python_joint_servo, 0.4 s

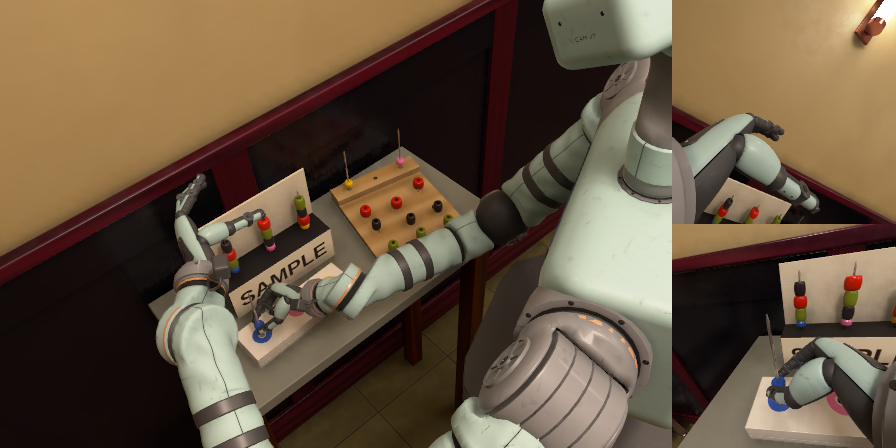R joints 34 -2 -48 71 -9 -62 142, 530 103 62, 44 64 -63, 82 -57 0, 6, tips 13 25 104, 13 51 105, 5 38 54. L joints 31 47 -16 110 113 -33 50, 487 117 402, -7 -100 -4, -98 8 -19, 81, tips 13 10 103, 18 -89 104, 3 -89 105. Torso joints 367. Camera 17 538 962, 40 -56 -72, -87 -47 -12
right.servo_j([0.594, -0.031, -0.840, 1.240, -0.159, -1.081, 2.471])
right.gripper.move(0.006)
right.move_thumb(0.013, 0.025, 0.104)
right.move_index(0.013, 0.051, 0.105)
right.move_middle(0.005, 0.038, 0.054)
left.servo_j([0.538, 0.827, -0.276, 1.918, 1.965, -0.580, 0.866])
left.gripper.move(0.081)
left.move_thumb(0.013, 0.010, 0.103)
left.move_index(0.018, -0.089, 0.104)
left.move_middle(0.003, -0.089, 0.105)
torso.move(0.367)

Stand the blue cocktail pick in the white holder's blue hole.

right.servo_j([0.594, -0.033, -0.841, 1.231, -0.166, -1.074, 2.475])
right.gripper.move(0.000)
right.move_thumb(0.014, 0.032, 0.103)
right.move_index(0.014, 0.045, 0.103)
